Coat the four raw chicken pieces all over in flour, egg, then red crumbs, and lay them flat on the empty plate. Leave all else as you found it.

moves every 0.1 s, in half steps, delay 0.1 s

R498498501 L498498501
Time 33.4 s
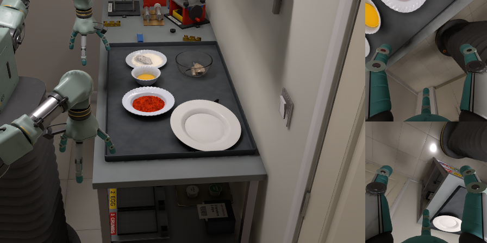C536 R437720507500600500502500600142t500418647i571541647m429541647e390680458 L414722668500600500498500400142t500582647i571459647m429459647e366648717

B501503496
B503510484
B506519468
L500500506 B509528453
B513536442
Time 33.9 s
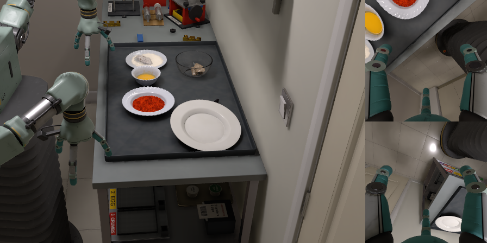C536 R433721505500600500508500600142t500418647i571541647m429541647e385680459 L421722667500600500492500400142t500582647i571459647m429459647e373648719

B515541433
B516543428
B516544427
B515542430
B514538437
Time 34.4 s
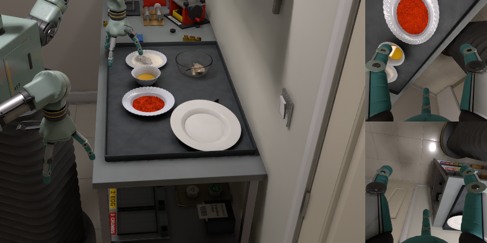C536 R420720506500600500533500595142t500418647i571541647m429541647e362680471 L448722665500600500467500405142t500582647i571459647m429459647e413648726

B511531447
B508524461
B505514476
hold
R492498496
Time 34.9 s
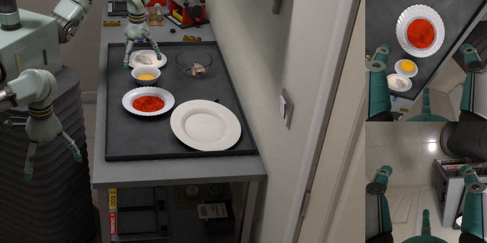C536 R412720507500600500546500589142t500418647i571541647m429541647e347680482 L463723660500600500453500411142t500582647i571459647m429459647e441648725

hold
hold
hold
hold
hold
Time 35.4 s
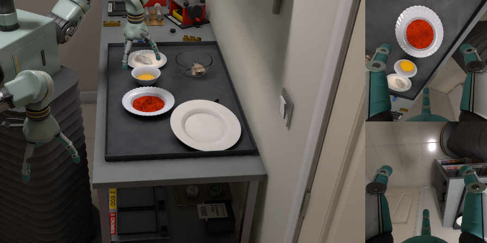C536 R411720506500600500546500589142t500418647i571541647m429541647e347680482 L462722659500600500454500411142t500582647i571459647m429459647e441648725

hold
hold
hold
hold
L502496506500498500500
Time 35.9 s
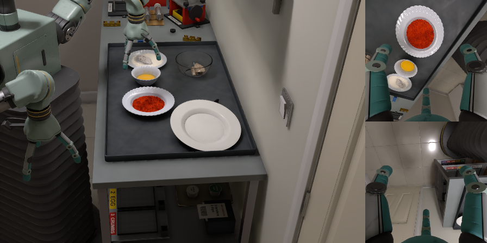C536 R411720506500600500546500589142t500418647i571541647m429541647e347680482 L462722659500600500454500411142t500582647i571459647m429459647e441648725

L506494511501494497500
L510492518501490496500
L515488525502488493500
L518486534504484492500e480494511
L521482544503478491500e473490513
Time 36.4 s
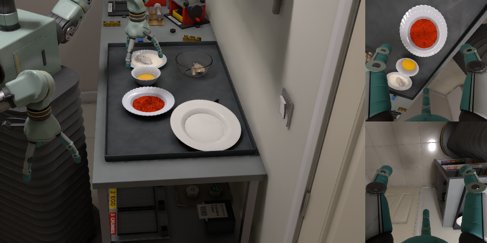C536 R411720506500600500546500589142t500418647i571541647m429541647e347680482 L465721662502600501458501409142t500582647i571459647m429459647e440648726

L525480551505474490500e468490517
L528476558504470488500e463494523
L529476566504468488500e460498526
L529474575504464486500e455500530
L528474583504460486500e453504535
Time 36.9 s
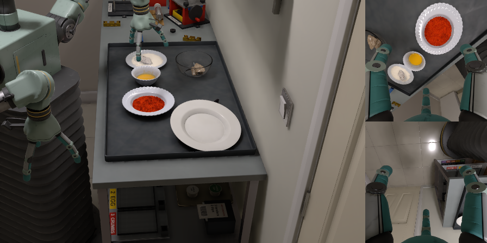C536 R411720506500600500546500589142t500418647i571541647m429541647e347680482 L471717673509600504477506403142t500582647i571459647m429459647e433647731

L524474591504456486500e449508536
L520476599502454487500e447512537
L517478602500450487500e445516537
L512482606500450487500e446522539
L507488609498448488500e446528539
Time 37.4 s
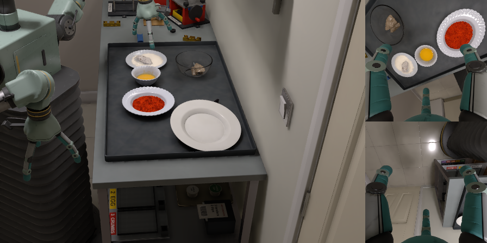C536 R411720506500600500546500589142t500418647i571541647m429541647e347680482 L476713691516598509508507401142t500582647i571459647m429459647e422650739

L501494611497446491500e446536539
L497500611495446491500e448542539
L492508608496446493500e451548537
L487514606494446496500e455552536
L483522601493448498500e461558534
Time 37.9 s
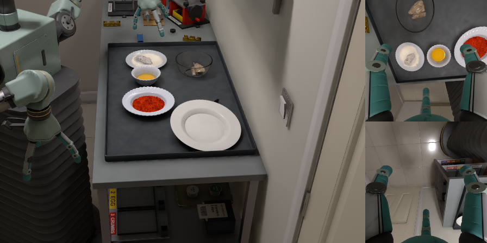C536 R411720506500600500546500589142t500418647i571541647m429541647e347680482 L477713713518598512544502410142t500582647i571459647m429459647e410657748

L481530595491448499500e465562533
L479536587492450501500e470564529
L478542579490452501500e475566525
L477548569491454503500e480566522
L478550560489458506500e484568520
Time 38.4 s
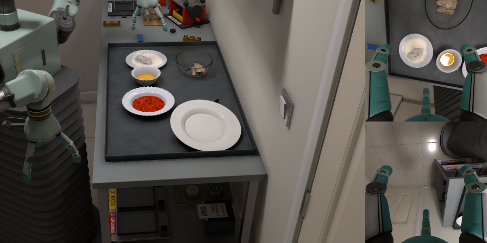C536 R411720506500600500546500589142t500418647i571541647m429541647e347680482 L473720732514598511573497431142t500582647i571459647m429459647e402670755

L479552551489460506500e489566516
L483554544489464506500e492562513
L485554537492466507500e499564511
L485552530492470507500e501560508
L487548523492472507500e502554506
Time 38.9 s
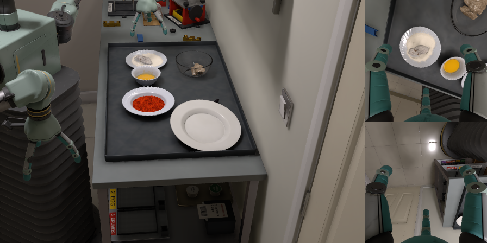C536 R411720506500600500546500589142t500418647i571541647m429541647e347680482 L470731742508599506588496453142t500582647i571459647m429459647e399683758

L489546516492476507500e506550504
L491542511494478506500e505542503
L492536509496482506500e507536502
L494532506496484506500e509536501
L495524504496486506500e511530501
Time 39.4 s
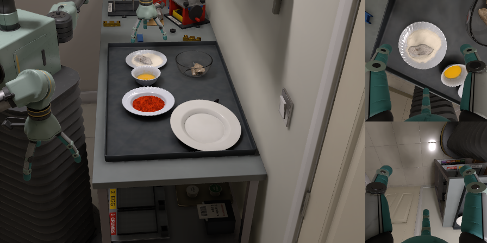C536 R411720506500600500546500589142t500418647i571541647m429541647e347680482 L468740745503600502595498468142t500582647i571459647m429459647e399693759

L497520503497488503500e509522501
L496516501497492503500e506516498
Le506510498
hold
L497500499500498500500
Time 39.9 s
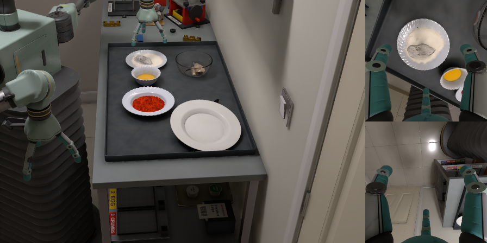C536 R411720506500600500546500589142t500418647i571541647m429541647e347680482 L468744745500600500597500475142t500582647i571459647m429459647e400698759

hold
L497498499
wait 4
L496496499
L496494499
hold
L496494499
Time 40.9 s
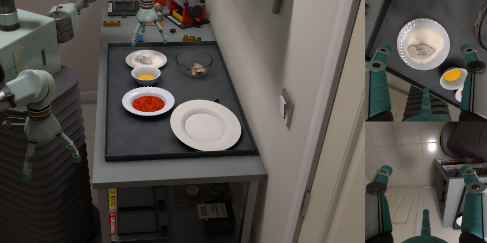C536 R411720506500600500546500589142t500418647i571541647m429541647e347680482 L468744745500600500597500475142t500582647i571459647m429459647e400698759

hold
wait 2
L498510501500510500500t500492500i493504500m507504500
L498524501500520500500t500488500i489506500m511506500
L498550501500532500500t500489500i490506500m510506500
L496568499500536500500t500491500i491505500m509505500e496524499
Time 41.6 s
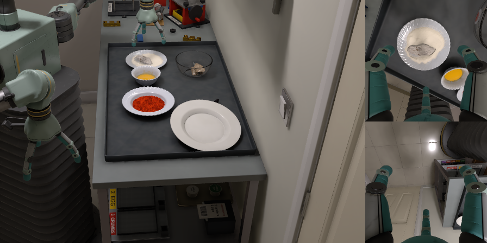C536 R411720506500600500546500589142t500418647i571541647m429541647e347680482 L468746745500600500596500471133t500575647i564463647m436463647e400698759

L496568499499528498500t500494500i490506500m510506500
L497554499t500495500i490506500m510506500
L497532499t500495500i491505500m509505500
L497514499500502500500t500493500i490506500m510506500
Lt500492500i490506500m510506500
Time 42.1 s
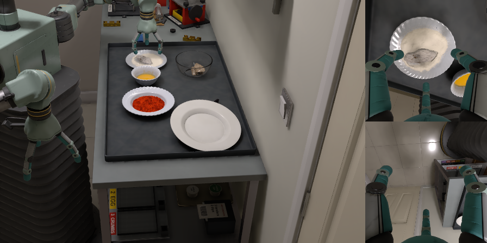C536 R411720506500600500546500589142t500418647i571541647m429541647e347680482 L468757745500600500590500456103t500563647i550471647m450471647e398702759

Lt500492500i490506500m510506500
Lt500492500i495503500m505503500
Lt500491500i496502500m504502500
Lt500492500i496502500m504502500
Lt500494500i499500500m501500500
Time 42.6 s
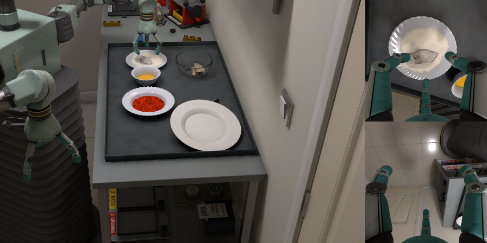C536 R411720506500600500546500589142t500418647i571541647m429541647e347680482 L468758745500600500590500455077t500551647i539478647m461478647e398702759

Lt500491499i486508497m514508497
Lt500496500i499501500m501501500
L496502501t500497500
L496516508502496499500
L496534514502492499500
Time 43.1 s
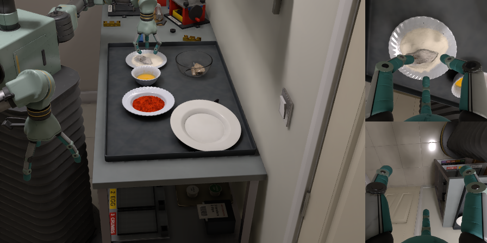C536 R411720506500600500546500589142t500418647i571541647m429541647e347680482 L468758745500600500590500455062t500541647i533481647m467481647e398702759

L496552518500490500500
L496560518500490500500e493530498
L496552512e499524498
L496536506
L496520501
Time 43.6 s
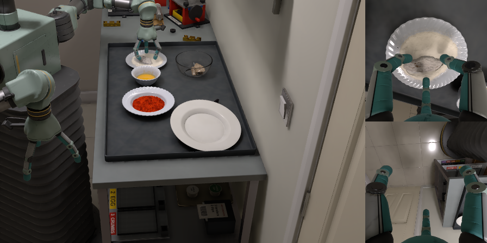C536 R411720506500600500546500589142t500418647i571541647m429541647e347680482 L467768748500600500592500461066t500541647i535480647m465480647e398706759

hold
hold
hold
L498496501
hold
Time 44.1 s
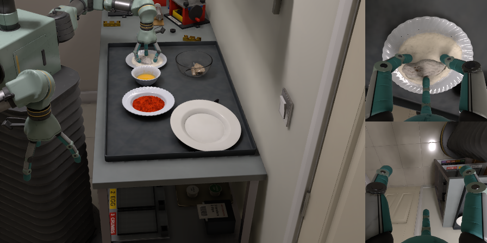C536 R411720506500600500546500589142t500418647i571541647m429541647e347680482 L467771749500600500592500461066t500541647i535480647m465480647e398707759

L498498501
L497500499
L497504499
L497504499
L497504499
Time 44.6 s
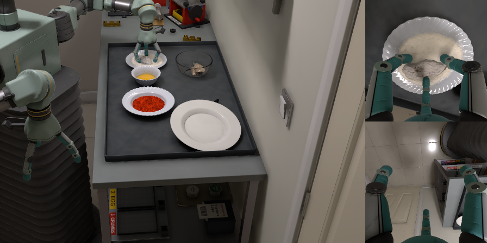C536 R411720506500600500546500589142t500418647i571541647m429541647e347680482 L467771749500600500592500461066t500541647i535480647m465480647e398707759

L497504499
L497506499
L497498499
L498496501
hold
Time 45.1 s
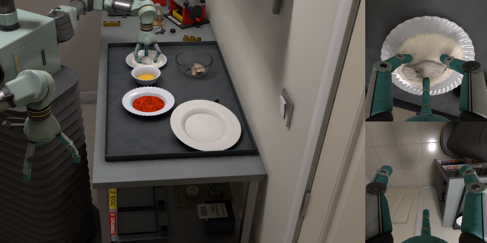C536 R411720506500600500546500589142t500418647i571541647m429541647e347680482 L467772749500600500592500461066t500541647i536480647m465480647e398707759

hold
hold
hold
hold
L496498499499498498500t500498500i498501500m502501500
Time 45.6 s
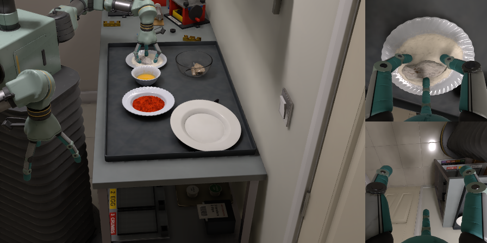C536 R411720506500600500546500589142t500418647i571541647m429541647e347680482 L467772749500600500592500461066t500541647i536480647m464480647e398707759

L495498497t500495500i495502500m505503500
Lt500495500i495502500
L495498497t500494500i495503500m505503500
Lt500494500i495503500m505503500
L496500499t500494500i495503500m505503500
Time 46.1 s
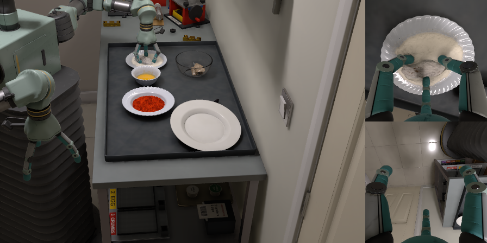C536 R411720506500600500546500589142t500418647i571541647m429541647e347680482 L467772748500600500592500462056t500536647i531482647m469482647e397707759

L496500499t500494500i495503500m505503500
Lt500494500i495503500m505503500
Lt500494500i495503500m505503500
Lt500494499i494503499m506503499
Lt500493499i494503499m506503499
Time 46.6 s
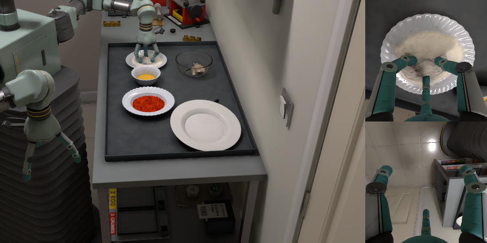C536 R411720506500600500546500589142t500418647i571541647m429541647e347680482 L466772748500600500592500462043t500528647i526485647m473485647e397707759

Lt500493499i494503499m506503499
Li494503499
Lt500499499i494503499m503502499
Li494503499m502501499
Lt500495498i495502498m505503498
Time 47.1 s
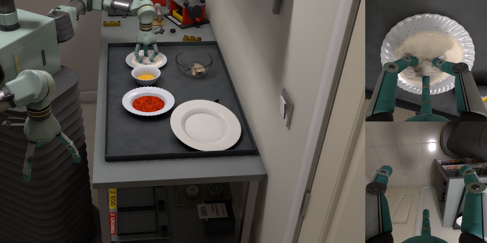C536 R411720506500600500546500589142t500418647i571541647m429541647e347680482 L466772748500600500592500462038t500524647i524487647m474485647e397707759

Lt500491497i491504496m509506496
Lt500489496i488506495m513507495
Lm512507496
hold
hold
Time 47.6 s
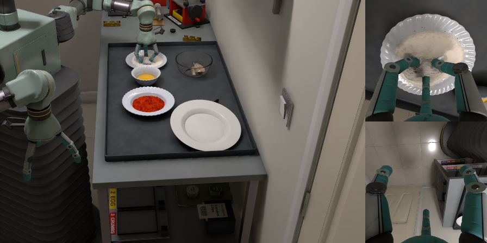C536 R411720506500600500546500589142t500418647i571541647m429541647e347680482 L466772748500600500592500462031t500521646i521489646m477487646e397707759

Li491504497
L496490501
L494476502502500499500
L486466515508500504500
L472462537516500511500t500493498
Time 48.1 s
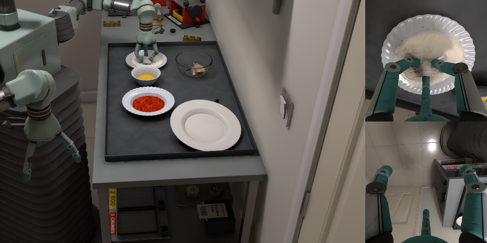C536 R411720506500600500546500589142t500418647i571541647m429541647e347680482 L466771749500600500592500462030t500520646i520489646m478487646e396707759

L460472556523500518500
L454490564526500521500e501466502
L460508556521500518500e498482501
L472520537t500493497
L485518518508500506500t500495498i493503497m507505497
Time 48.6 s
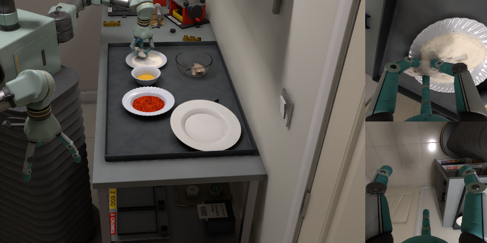C536 R411720506500600500546500589142t500418647i571541647m429541647e347680482 L460768759490599513592514462029t500520646i520490646m478487646e396700759

Lt500504500i501498499m500500499
Lt500515500i510493500m492496500
L497496499500500500500t500517500i512492500m490495500
Lt500514500i510493501m491495501
Lt500506500i507495500
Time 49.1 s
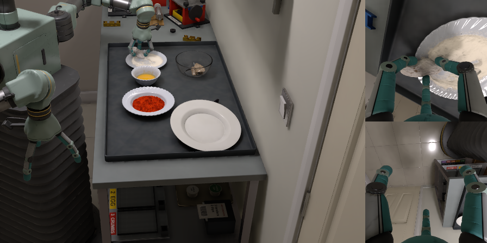C536 R411720506500600500546500589142t500418647i571541647m429541647e347680482 L458770761488598517591518463048t500533646i528484646m472484646e396700759

Li502498500m498499500
Lt500499500
Li499501500
L497496499
L495488497499500498500
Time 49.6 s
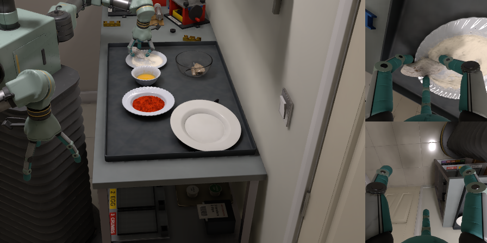C536 R411720506500600500546500589142t500418647i571541647m429541647e347680482 L458770761488598516591518463060t500538646i534480646m467481646e396700759

L490478495496500495500
L477460489485500488500
L466448482477500482500
L462450481474500479500
L466460482477500482500
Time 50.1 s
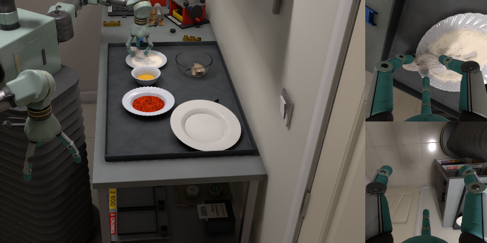C536 R411720506500600500546500589142t500418647i571541647m429541647e347680482 L456765760493599511592511462060t500538646i533481646m467481646e390700760

L477476487484500489500
L489488491492500494500
hold
hold
hold
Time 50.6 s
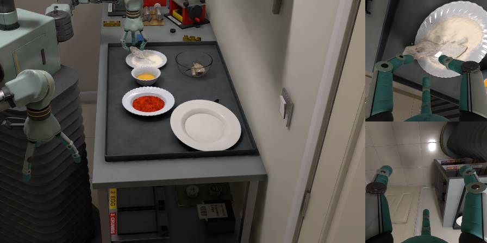C536 R411720506500600500546500589142t500418647i571541647m429541647e348680482 L452761757501600500592499462060t500538646i533481646m467481646e381702759

hold
hold
hold
hold
L496500508495490497500t500497500i497501500m503501500e496512499
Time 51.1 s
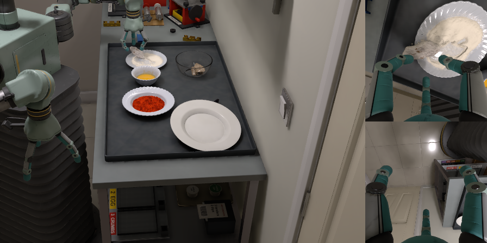C536 R411720506500600500546500589142t500418647i571541647m429541647e347680482 L452761757501600500592499462060t500538646i533481646m467481646e381702759

L496502518490476495500i496502499m504502499
L491508537480454492500i498501500m502501500e479542494
L489512548473436488500t500497500i497502500m503502500e474552492
L486518553468428487500t500501500i501500500m499500500e471560489
L487522551470430487500t500501500i500500501m500500501e475560487
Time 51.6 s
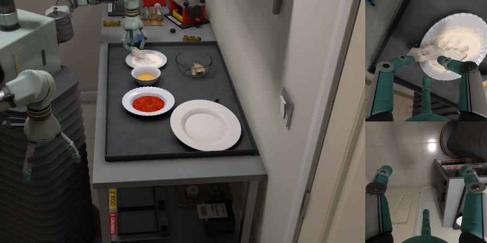C536 R411720506500600500546500589142t500418647i571541647m429541647e348680482 L451762761505600492598493481053t500534646i530483646m470482646e378707758

L491528535478450491500
L494534521487470494500
L496532508495486497500
L497526503t500496500i496502499m504502499
L498514501497498497500i495503499m505503499
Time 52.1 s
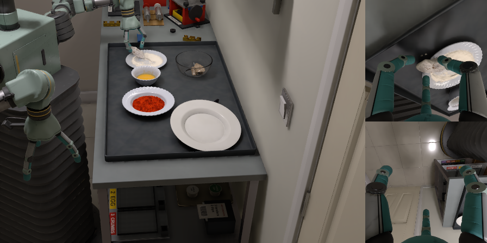C536 R411720506500600500546500589142t500418647i571541647m429541647e348680482 L450768768516597481598487516054t500535646i530483647m470483647e375716756

L498506501493500492500t500496500i495503500m505503500
L497502499488500489500t500496500i496502500m504502500
L498502501488500489500t500496500i496502500m504502500
L498502501488500489500t500496500i496503500m504502500
L498502501488500489500t500495500i496502500m504502500
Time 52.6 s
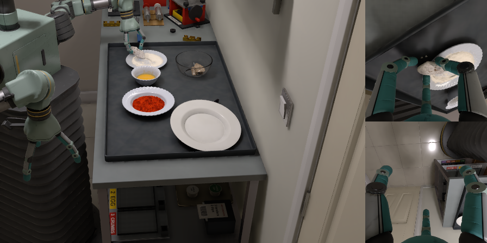C536 R411720506500600500546500589142t500418647i571541647m429541647e348680482 L450770768520595476597484518041t500529646i524486646m475486646e374719756

L498500501487500487500t500495500i496502500m504502500
L497500499487500487500t500495500i496502500m505502500
L498500501485500488500t500494500i496502500m505502500
L497500499488502489500t500494499i496503500m506502499e500522494
L498500501491500492500t500493499i496503500m506503499
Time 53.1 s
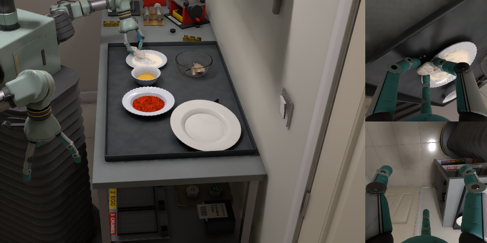C536 R411720506500600500546500589142t500418647i571541647m429541647e348680482 L451770767527590467596478519032t500525647i518489647m477487647e372722755

Lt500493499i496503500m506504499
Lt500498499i496502500m506504499
Li496502500m502502499
Li495502500
Li495503500
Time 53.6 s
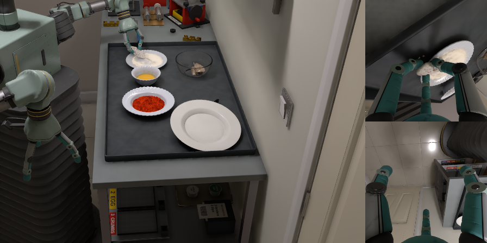C536 R411720506500600500546500589142t500418647i571541647m429541647e348680482 L451770767530588464595476520025t500523647i513493647m479487648e373724754

Li495503500
Lt500498499i495503499
Li494503499
Li494503499
Lt500498499i495503499
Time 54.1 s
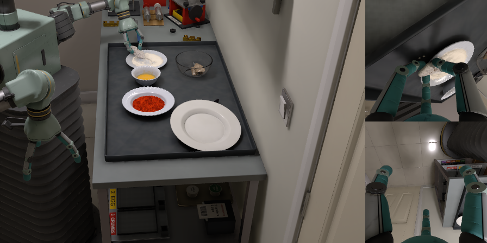C536 R411720506500600500546500589142t500418647i571541647m429541647e348680482 L451770767530588464595476520022t500523647i508496647m478487648e372724754

Li494504499
Li497502498m504502498
L497498499t500495498i495503496m507504497
hold
hold
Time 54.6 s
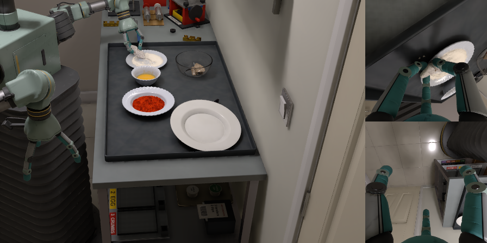C536 R411720506500600500546500589142t500418647i571541647m429541647e348680482 L451770767530588464595476520019t500524647i504498647m478488647e372724754

L498488501
L498474501
L499454498503502501500
L503440497508504506500
L514438491528508516500
